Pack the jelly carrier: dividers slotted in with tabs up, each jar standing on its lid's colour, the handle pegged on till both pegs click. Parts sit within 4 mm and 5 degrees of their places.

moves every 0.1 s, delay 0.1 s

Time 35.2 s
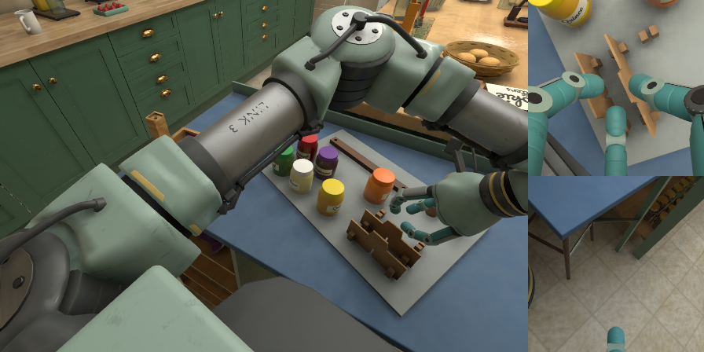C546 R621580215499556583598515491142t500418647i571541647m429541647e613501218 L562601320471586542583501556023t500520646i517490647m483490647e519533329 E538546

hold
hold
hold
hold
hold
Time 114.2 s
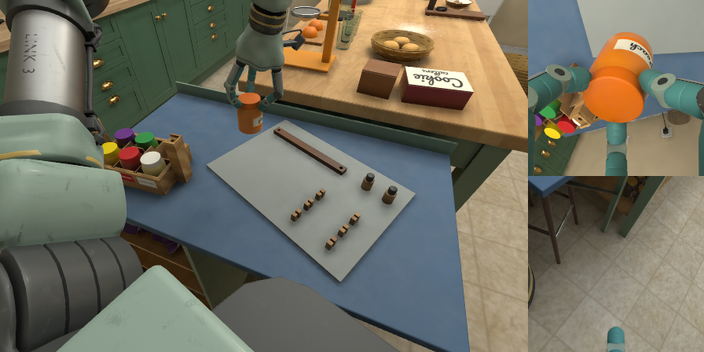C546 R622580214499556583598515491142t500418647i571541647m429541647e614501217 L483572378479597511588524458043t500529646i526485646m474486646e426515345 E538546

L421498511499494500500e443529485
L421498511499494500500e448525481
L421497511499494500500e452527480
L421497511500494501500e458526480
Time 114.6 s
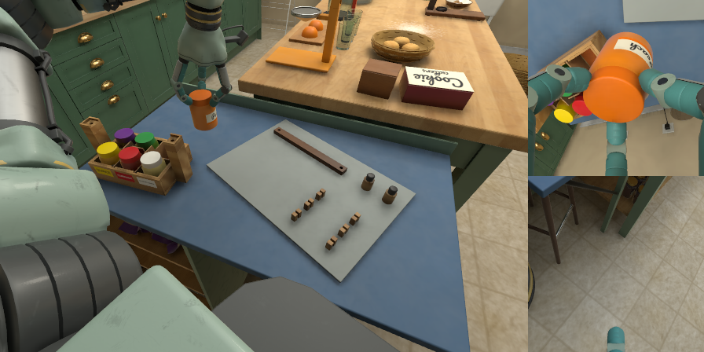C546 R622580214499556583598515491142t500418647i571541647m429541647e614501217 L459572382479597508590522464043t500529646i526485646m474486646e411522341 E538546

L431507509500495501500e465533484
L448524507i479510491m521510491
L469535504500498501500
L485535502
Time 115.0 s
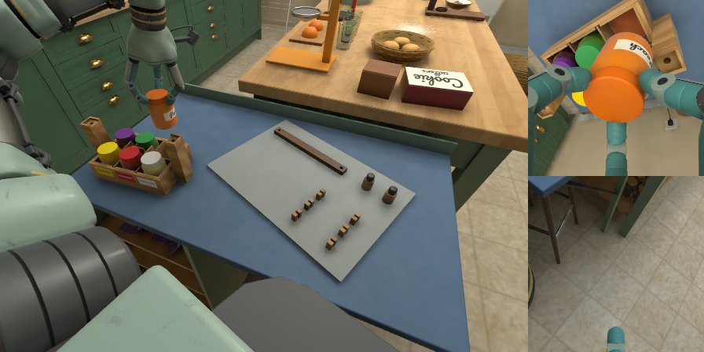C546 R622580215499556583598515491142t500418647i571541647m429541647e614501218 L434577386479598507593522469043t500528646i526485646m474485646e396537335 E538546

L495524500
L500512498
hold
hold
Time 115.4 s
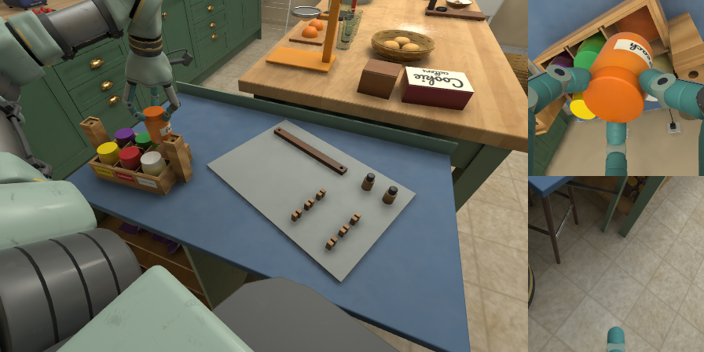C546 R622580215499557582598515491142t500418647i571541647m429541647e614501217 L431586386478597507593523470043t500528646i526485646m474485646e394541334 E538546

hold
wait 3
L501496498
hold
hold
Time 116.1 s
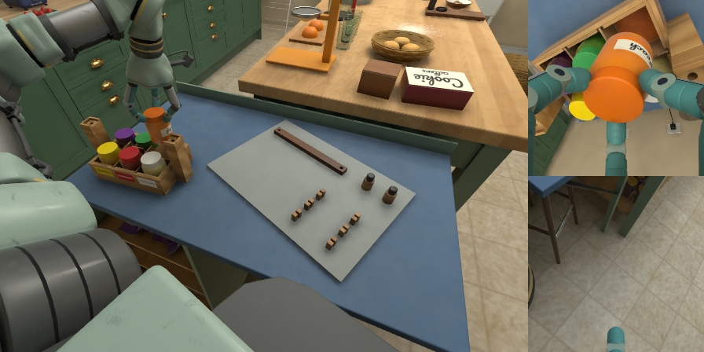C546 R622580215499556583598515491142t500418647i571541647m429541647e614501217 L432586386478597507593523470043t500528646i526485646m474485646e394541334 E538546

L500497498
hold
hold
L500508497501500500500
L501519497
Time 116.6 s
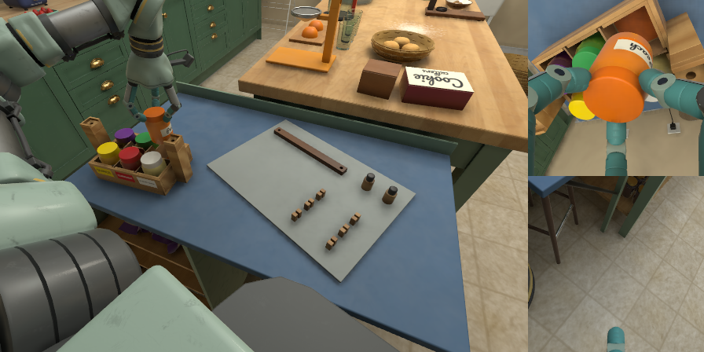C546 R622580215499556583598515491142t500418647i571541647m429541647e614501217 L432585386478597507593523470043t500528646i526485646m474485646e394540334 E538546

L501529497
L501531498501500500500
L500533498
L500535498
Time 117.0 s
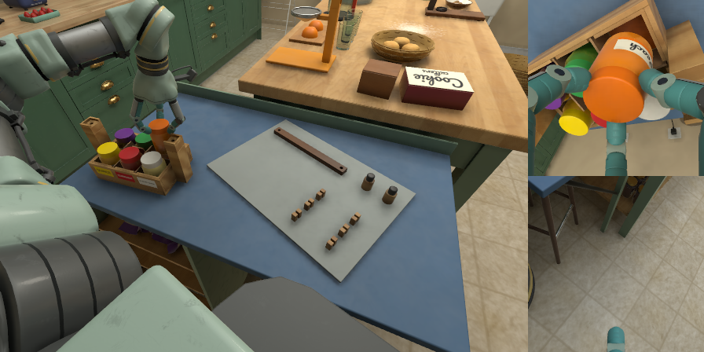C546 R622580215499556583598515491142t500418647i571541647m429541647e614501217 L432597386478597508593523470043t500528646i526485646m474485646e393545334 E538546

L500533498
L500528499
L500517499i479509491m521509492
hold
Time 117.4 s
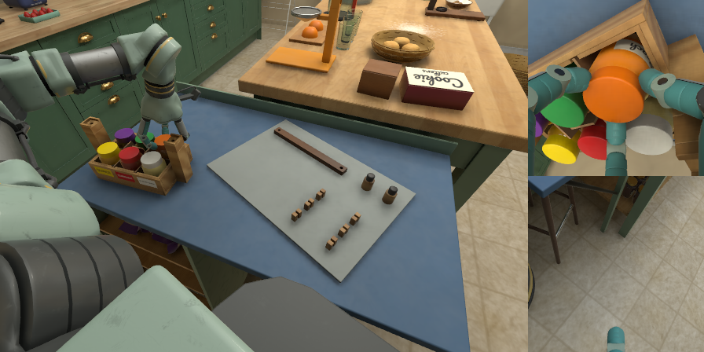C546 R622580215499556583598515491142t500418647i571541647m429541647e614501217 L432608386478597508593523470043t500528646i526485646m474485646e393547334 E538546

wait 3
Lt500492497i489505496m511505496
Lt500501500i499500500m501500500
L499497499t500502500i501499500m499499500
L499494499t500503500i502499500m498499500
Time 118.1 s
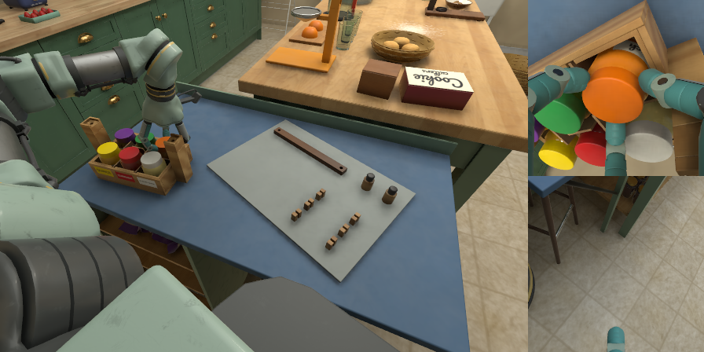C546 R622580215499556583598515491142t500418647i571541647m429541647e614501218 L432608386478597508593523470046t500530647i527484647m473484647e393548334 E538546

L499484499t500503500i503498500m497498500
L500471499t500505500i504498500m496498500
L503453499502499499500i503499500m497499500
L509442499505497498500
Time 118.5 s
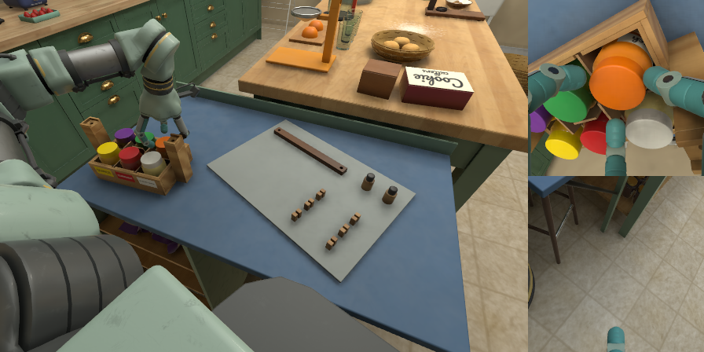C546 R622580215499556583598515491142t500418647i571541647m429541647e614501218 L432602386478597508593523470053t500534647i530482647m470482647e393547334 E538546

L529448501511492494500
L551463504517486489500t500501500
L568482506522482484500
L575493507525480479500
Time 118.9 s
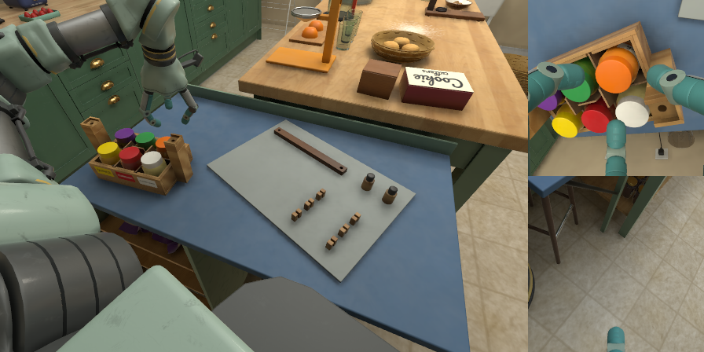C546 R622580215499556583598515491142t500418647i571541647m429541647e614501218 L443586388485597520597518483056t500536647i531482647m469482647e395542335 E538546

L577499507525480476500
L577500507523480473500
L578499507516481474500
L578499508509481475500
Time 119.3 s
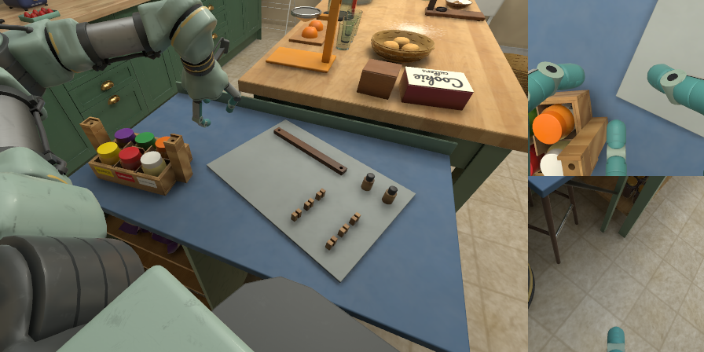C546 R622580215499556583598515491142t500418647i571541647m429541647e614501218 L473586391505588547599488511056t500536647i531482647m469482647e403540342 E538546

L579499509502481476500
L578500509498481478500
L578499509494481480500
L577499510490481483500
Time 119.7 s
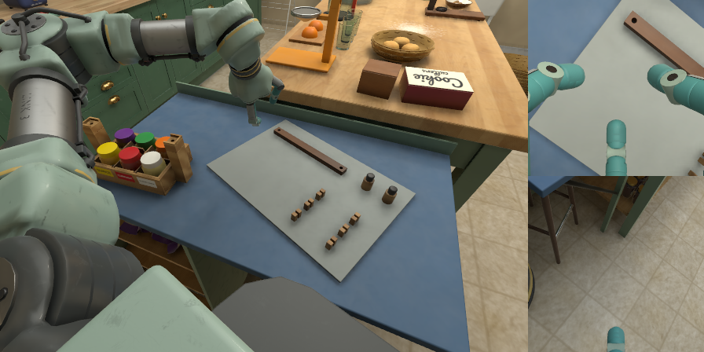C546 R622580215499556583598515491142t500418647i571541647m429541647e614501218 L500586394517586549587464533056t500536647i531482647m469482647e421537351 E538546

L576500511483480488500
L572505511477480493500
L555525508473485501500
L533548505472491508500
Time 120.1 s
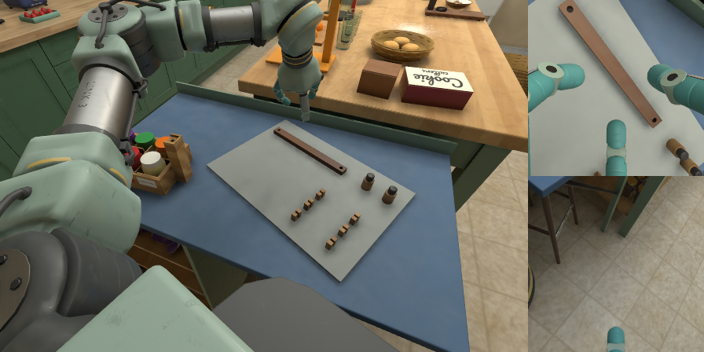C546 R622580214499556583598515491142t500418647i571541647m429541647e614501217 L525588397516594531573468560056t500536647i531482647m469482647e449536357 E538546

L512565503474496511500
L502566502477499511500
L499554501484500508500
L498539500491500505500
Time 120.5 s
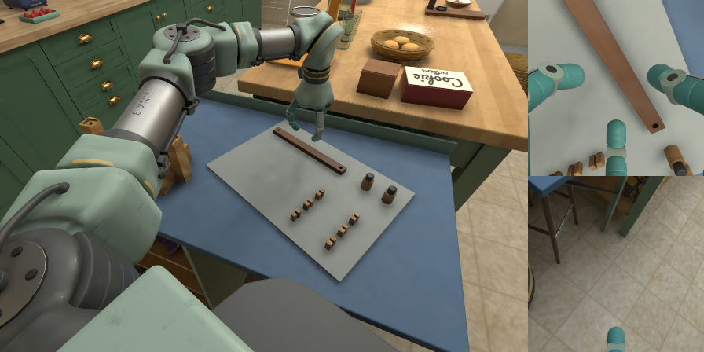C546 R621580214499556583598515491142t500418647i571541647m429541647e613501217 L528608397503600505573494568056t500536647i531482647m469482647e464543358 E538546

L498521500
hold
hold
hold
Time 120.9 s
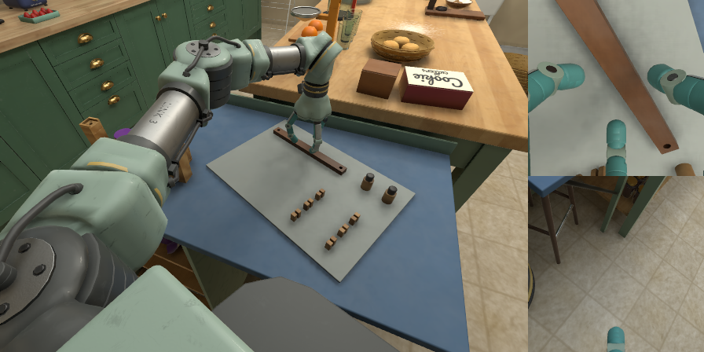C546 R621580214499556583598515491142t500418647i571541647m429541647e613501217 L528616397500600500574500568056t500536647i531482647m469482647e470549357 E538546

L499499499
L499500499
L499506499
L499514500
L499519500
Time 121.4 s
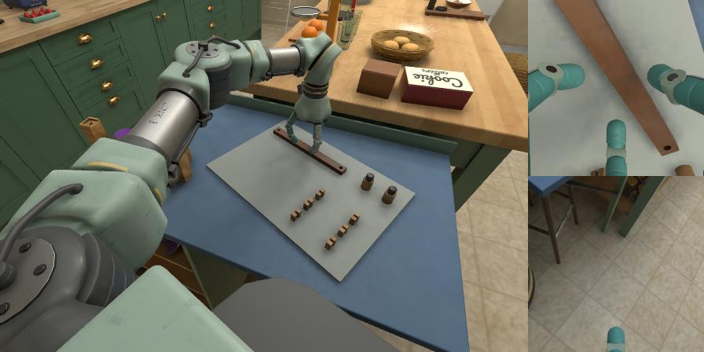C546 R621580214499556583598515491142t500418647i571541647m429541647e613501217 L528617397500600500573500568056t500536647i531482647m469482647e470549357 E538546

L499519500
L499513499
hold
hold
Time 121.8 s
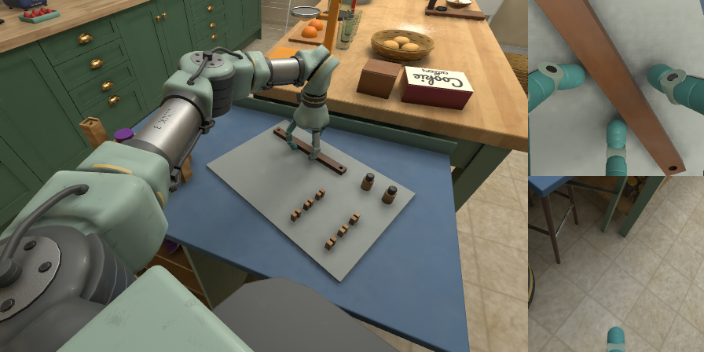C546 R621580214499556583598515491142t500418647i571541647m429541647e613501217 L528624398500600500573500568056t500536647i531482647m469482647e471554357 E538546

hold
hold
hold
L498499500
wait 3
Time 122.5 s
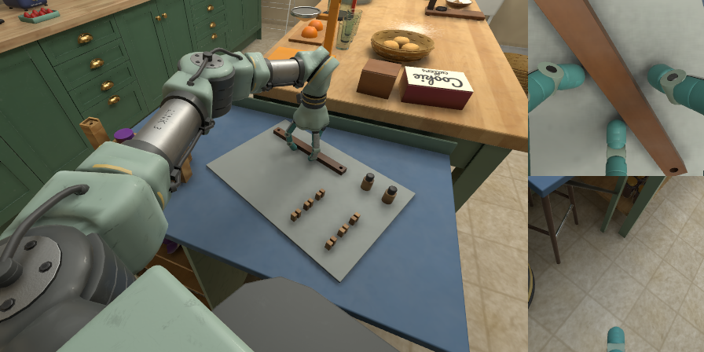C546 R621580214499556583598515491142t500418647i571541647m429541647e613501217 L528624398500600500573500568056t500536647i531482647m469482647e470554357 E538546

Lt500497500i497502500m503502500
Lt500495500i495503500m505502500
Lt500495500m505502500
Lt500495500i495503500m505502500
Lt500495500i495503500m505503500
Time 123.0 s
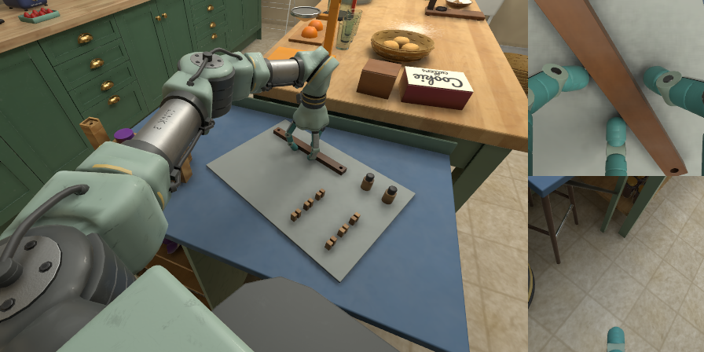C546 R621580214499556583598515491142t500418647i571541647m429541647e613501217 L528624398500600500573500568048t500532647i528484647m472484647e470554357 E538546

Lt500495500i495503500
Lt500495500i495503500m504503500
Lt500495500i495503500m504503500
Lt500495500i495503500m505503500
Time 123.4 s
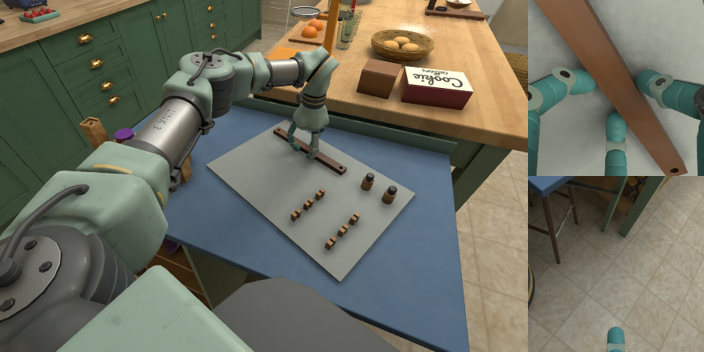C546 R621580214499556583598515491142t500418647i571541647m429541647e613501217 L528624398500600500573500568035t500526647i522487647m478487647e470554357 E538546

Lt500501500i500500499m505503500
Li501500499m505503499
Lt500501499m505504499
Lm505504499
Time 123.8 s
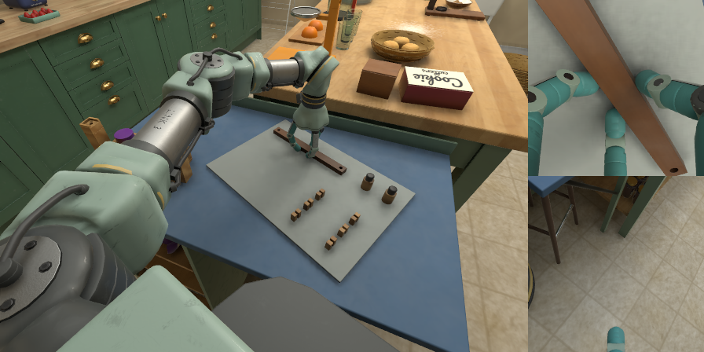C546 R621580214499556583598515491142t500418647i571541647m429541647e614501217 L528624398500600500573500568032t500527647i520488647m481488647e470554357 E538546

Lt500496499i497502500m503502499
Lt500491497i492505497m506505496
Lt500487496i487507495m510507494
L499498499t500487495i488507494m511509493
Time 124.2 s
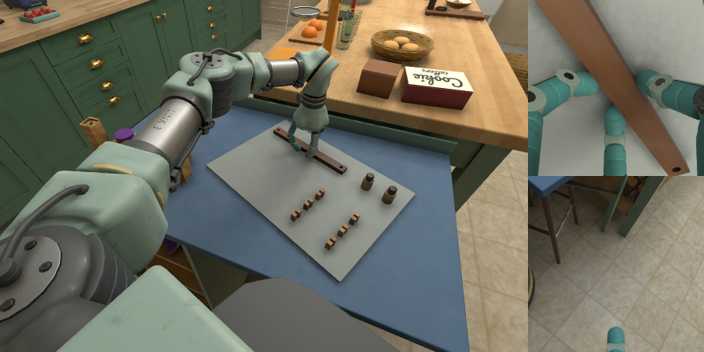C546 R621580214499556583598515491142t500418647i571541647m429541647e613501217 L528624398500600500574500568027t500526647i518489646m486490646e470554357 E538546

L499489499t500487495i493507496m509509495
L499476499i494507496m508508495
L499457499
L498443499t500488496
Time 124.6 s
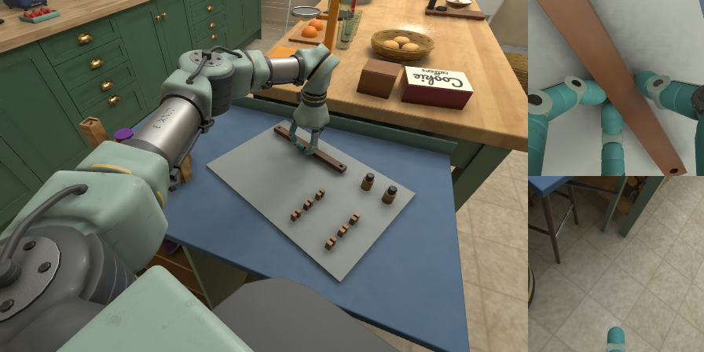C546 R621580214499556583598515491142t500418647i571541647m429541647e613501217 L528621398500600500574500568020t500525646i512490643m490490644e470552357 E538546

L494432499
L488428497499499500500m504509497
L474432495499497501500
L459441493498495501500
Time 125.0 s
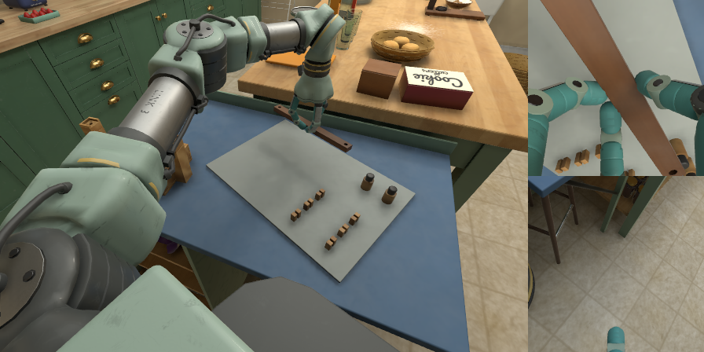C546 R621580214499556583598515491142t500418647i571541647m429541647e613501217 L526598398500600500573500568019t500525647i511490643m492490644e466536356 E538546

L442459491498492501500t500487495i497506498m503509497
L432475490497491500500
L426489488497490501500
L424495488497491501500
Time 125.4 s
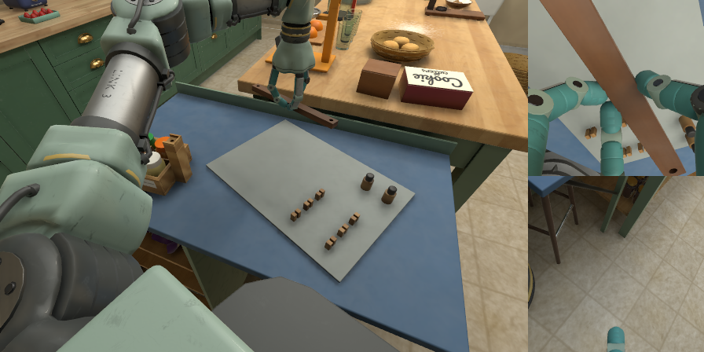C546 R621580214499556583598515491142t500418647i571541647m429541647e613501217 L510584395500600498568501574019t500525647i511490643m492490644e452530356 E538546

L424498487497491501500
L425499488497491501500m502510497
L425499488497490502500
L425499488497490502500
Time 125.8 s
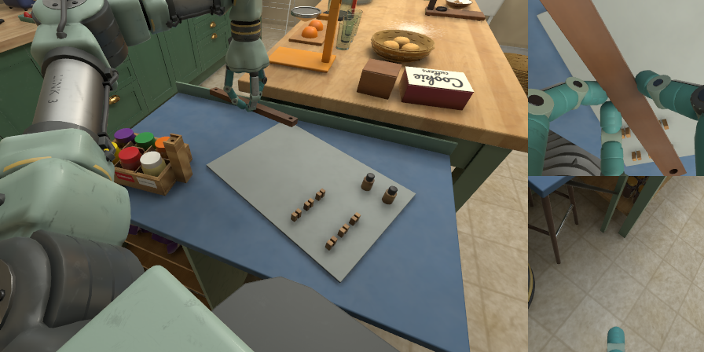C546 R622580214499556583598515491142t500418647i571541647m429541647e614501217 L481584391500600495558505581019t500525647i511491643m492490644e423532350 E538546

L425498488497490502500
L425498488497491501500i498507498m502510497
L425498487497491502500
L425499487498491502500
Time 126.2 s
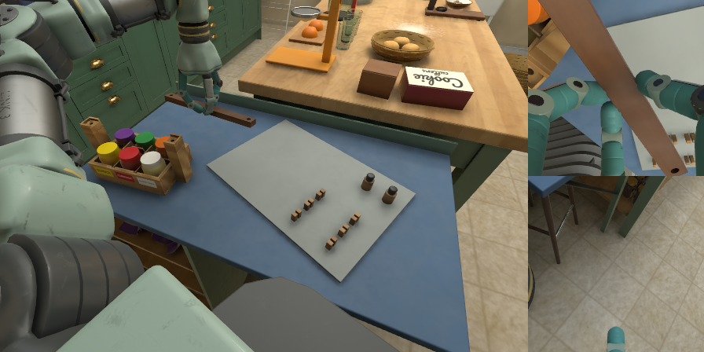C546 R622580214499556583598515491142t500418647i571541647m429541647e614501217 L455584388499600491548508587019t500525647i511491643m491491644e405536342 E538546

L425499487498490502500
L426499488498490502500
L430501489497491502500
L437505490497492502500i499507498m501511497
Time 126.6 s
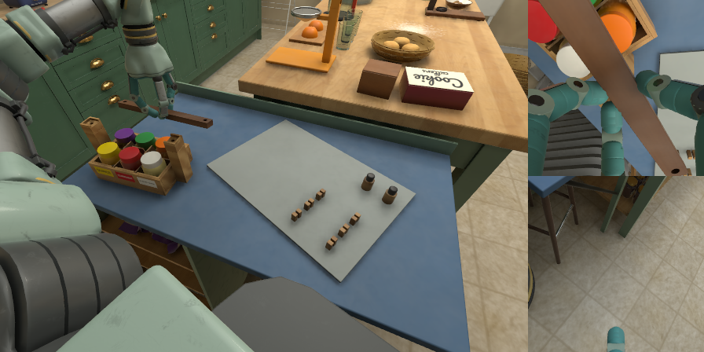C546 R622580215499556583598515491142t500418647i571541647m429541647e614501218 L433584384499599489539511592019t500525647i511491643m491491644e394542335 E538546

L452510492498494502500
L468513494
L484509496t500487495i496505497m506507496
hold
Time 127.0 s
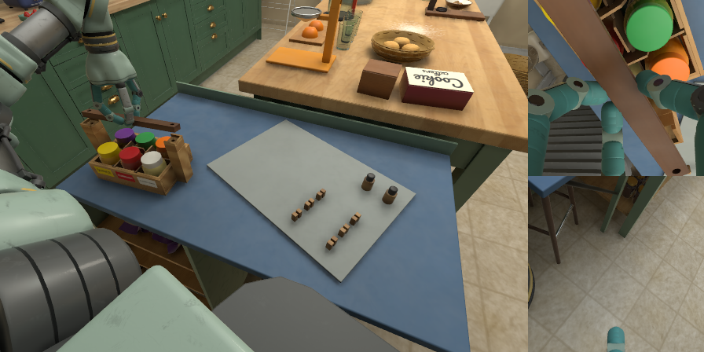C546 R622580215499556583598515491142t500418647i571541647m429541647e614501218 L415587382498599486531514594019t500526647i511491643m491491644e388550329 E538546

L499499498500500501500
hold
hold
Lm504509496
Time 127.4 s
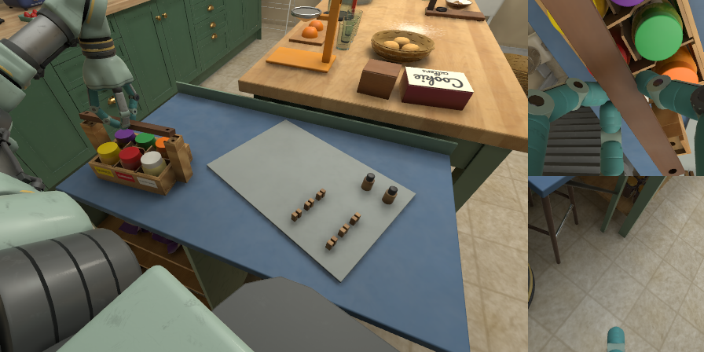C546 R622580215499556583598515491142t500418647i571541647m429541647e614501218 L413589382497599486531514594018t500525647i510490643m492490644e387551329 E538546

hold
hold
L500497498
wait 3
L501498497503498499500
L503499496506497499500
L503500495506497499500
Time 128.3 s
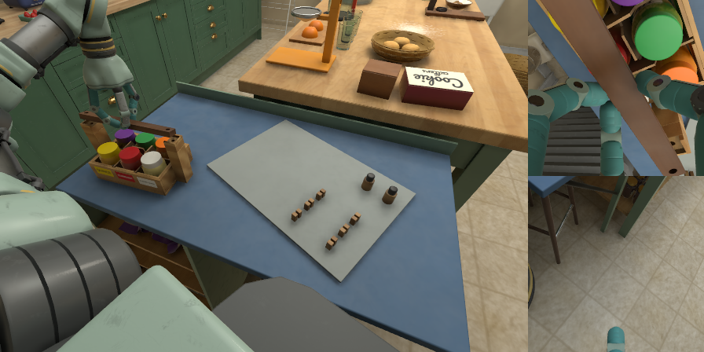C546 R622580215499556583598515491142t500418647i571541647m429541647e614501218 L414589381497599486531514594018t500525647i510491643m492490644e387552328 E538546

L502501496i498506498m503510496e495504496
L500503498501499499500e497500498
L499505499e498499499
L498504499e499500500
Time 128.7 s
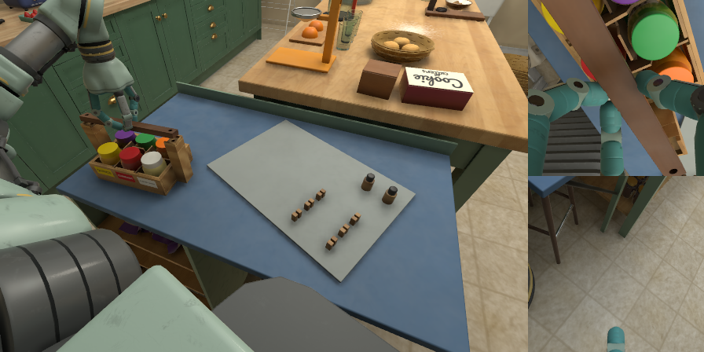C546 R622580215499556583598515491142t500418647i571541647m429541647e614501218 L414590381499600491528509596018t500525647i510491643m492490644e386555327 E538546

L496501499e499500500
Le500498501
L498499499
L500499499501500501500
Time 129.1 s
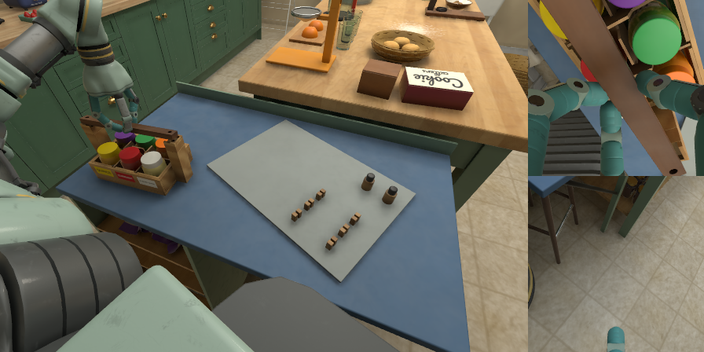C546 R622580215499556583598515491142t500418647i571541647m429541647e614501218 L413591381500600491528509596018t500525647i510491643m492490644e385554326 E538546

L502500499501500502500
L502500500
L502500501
L502499501501500500500
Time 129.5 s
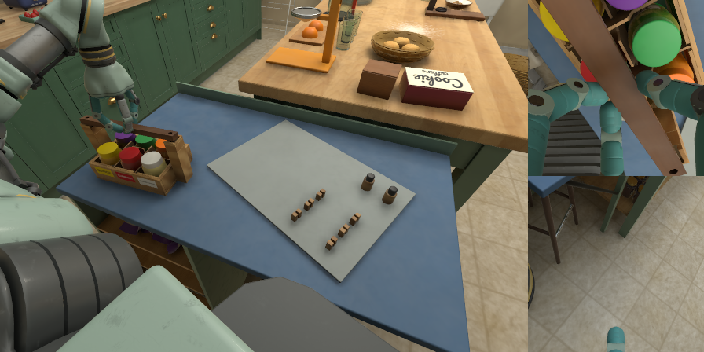C546 R622580215499556583598515491142t500418647i571541647m429541647e614501218 L414592381498600492528508596018t500526647i510491643m492490644e385554326 E538546

L501499500503500500500m502511496
Re500501503 L500500497508500498500e492506490
L499501496512500497500
L498503495513500496500
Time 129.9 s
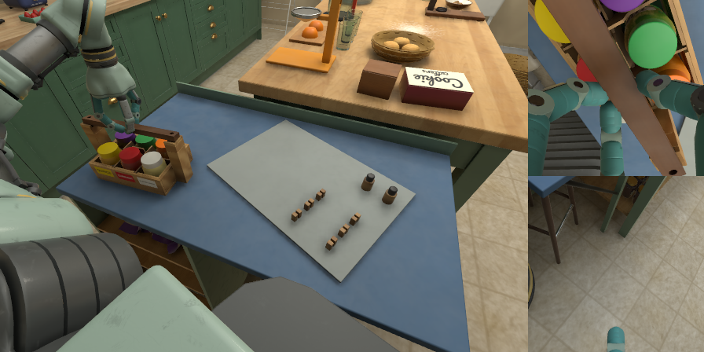C546 R622580215499556583598515491142t500418647i571541647m429541647e614501218 L414592382498600495528505596018t500525647i510491643m492490643e385555325 E538546

L499503496511500497500
L499502496e492506488
L500500497503500499500
hold
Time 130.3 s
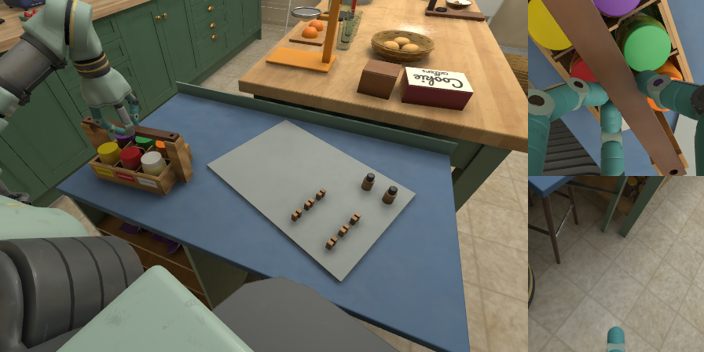C546 R622580215499556583598515491142t500418647i571541647m429541647e614501218 L414594381502600509528491596018t500526647i510491643m492491643e380559319 E538546

hold
hold
Lt500490496i499504498m501508497
Lt500497499i500502500m500503500
L500496499t500501500i501500500m499500500
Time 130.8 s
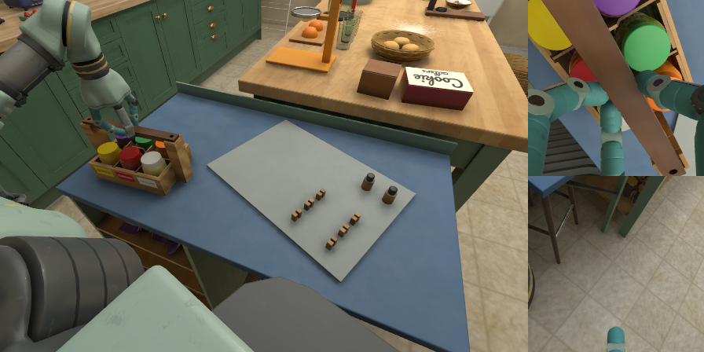C546 R622580215499556583598515491142t500418647i571541647m429541647e614501218 L414594381502600509528491596018t500526647i510491643m492491643e380559318 E538546

L501493499t500502500i502499500m498499500
L504484498t500503500i503498500m497498500
L511474497t500503499i504498500m496498500e504485508
L529468493501500501500t500508499i513494502m484493502
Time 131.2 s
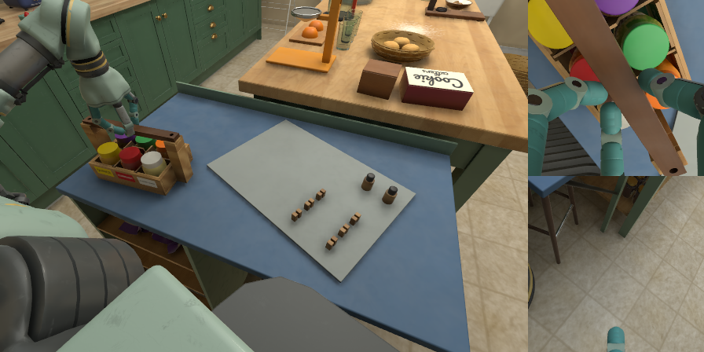C546 R622580215499556583598515491142t500418647i571541647m429541647e614501218 L415591381503600509528491596024t500529647i512490643m490489644e381557319 E538546

L548468490503500502500t500504500i513495503m484494503
L566477486508500503500t500502500i512496503m486496502
L575486484514499503500i507498502m492498501
L579494483519499501500i504499501
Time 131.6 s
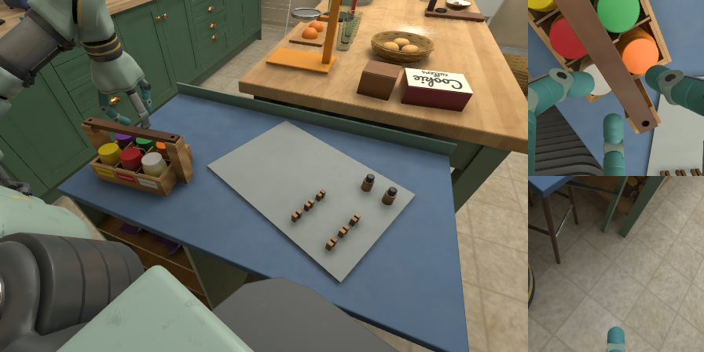C546 R622581215499556583598515491142t500418647i571541647m429541647e615502218 L431583378500599514528486595046t500534647i525485646m475484646e385552326 E538546

L580498482521500499500
L579500482521500495500
L580500483519501492500
L579500484513501489500
